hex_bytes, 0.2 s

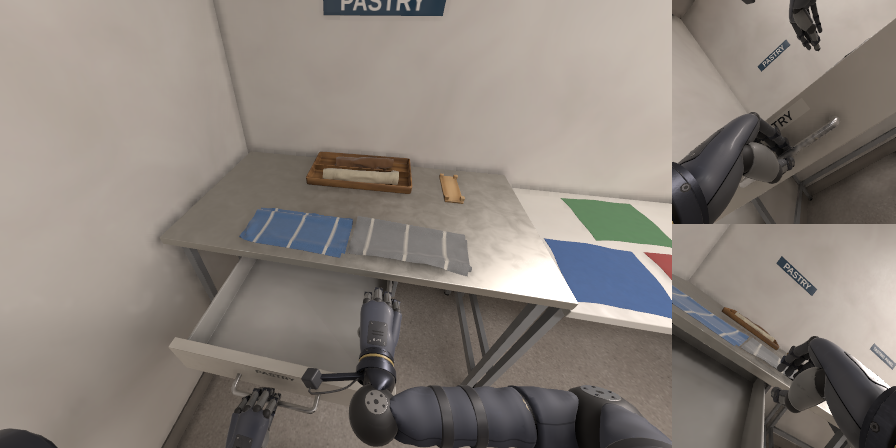R 77 520 320, 12 72 68, 12 -69 71, 24, tips 15 27 124, 21 66 125, 4 67 125, -13 67 121, -28 68 110. L -141 694 193, 16 64 75, -15 76 -63, 4, tips 15 -36 124, 21 -55 126, 4 -55 126, -13 -56 122, -28 -51 109. Base. Head 11 40. Camera 1450, 0 64 76, 100 0 0

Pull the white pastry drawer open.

800800800800800800BDA8008008008008008008008008008008008008008008008018247D5800800800FFF800800800800800800800800800800800800800800800800800800800800
